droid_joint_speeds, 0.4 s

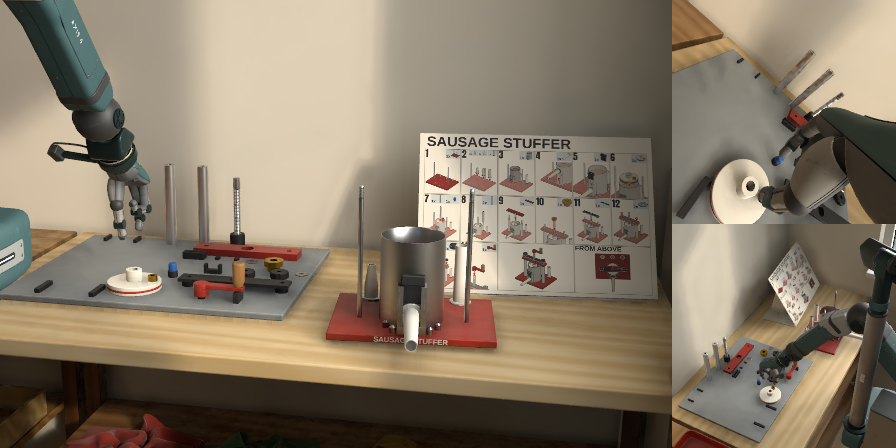R joints -90 41 103 -1 0, 44 605 972, 0 0 -100, 0 100 0, 26, tips 15 18 124, 15 75 125, 6 43 75. Torso joints 730. Base. Camera 832 -814 1391, -27 93 -25, 96 29 1

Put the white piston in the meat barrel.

[0.00, 0.06, -0.02, -0.04, 0.00, 0.72, 0.000, 0.000, 0.000, 0.000, 0.000, 0.000, 0.000, 0.000, 0.000, 0.000, 0.001, 0.000, 0.000]
